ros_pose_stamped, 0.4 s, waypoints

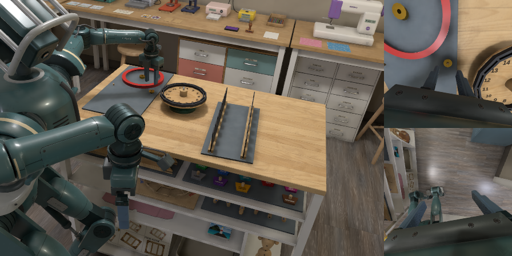R 342 -337 254, 0 0 -100, 0 -100 0, 110. L 339 625 77, 1 -1 -100, 84 -55 2, 40. Base. Camera 424 -905 835, 7 83 -55, 100 -3 7
right_pose: {position: {x: 0.3425, y: -0.3368, z: 0.2537}, orientation: {x: -1.000, y: 0.000, z: 0.000, w: 0.000}}
right_gripper: {position: 0.1100}
left_pose: {position: {x: 0.3394, y: 0.6252, z: 0.0775}, orientation: {x: 0.880, y: 0.474, z: 0.005, w: 0.007}}
left_gripper: {position: 0.0400}
base: {forward: 0.0000, left: 0.0000, turn_left: 0.000}

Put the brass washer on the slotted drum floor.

right_pose: {position: {x: 0.3426, y: -0.3369, z: 0.2536}, orientation: {x: -1.000, y: 0.000, z: 0.000, w: 0.000}}
left_pose: {position: {x: 0.3406, y: 0.6289, z: 0.0300}, orientation: {x: 0.880, y: 0.475, z: 0.005, w: 0.006}}
